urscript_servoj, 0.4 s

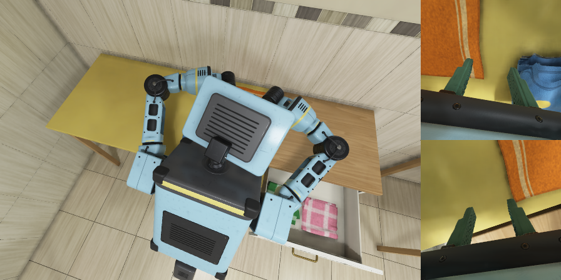R joints 135 32 -85 101 -78 94 -15, 509 -111 939, 2 9 -100, 100 -9 1, 50. L joints 145 22 -100 93 109 -89 -27, 518 82 938, 0 3 -100, -100 9 1, 55. Torso joints 301. Base. Camera -59 -57 1787, 40 15 -90, 34 -94 -1
servoj([2.3485, 0.5588, -1.4813, 1.7571, -1.3670, 1.6375, -0.2637]) # right
rq_move(139) # right
servoj([2.5361, 0.3918, -1.7397, 1.6213, 1.9089, -1.5620, -0.4648]) # left
rq_move(127) # left
set_torso([0.301])
set_base([0.000, 0.000, 0.0000])

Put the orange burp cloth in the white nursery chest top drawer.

servoj([2.3413, 0.5484, -1.4802, 1.7653, -1.4042, 1.5659, -0.0120]) # right
rq_move(116) # right
servoj([2.5080, 0.2914, -1.7534, 1.4224, 1.8415, -1.6073, -0.7993]) # left
rq_move(116) # left
set_base([0.000, 0.000, 0.0001])
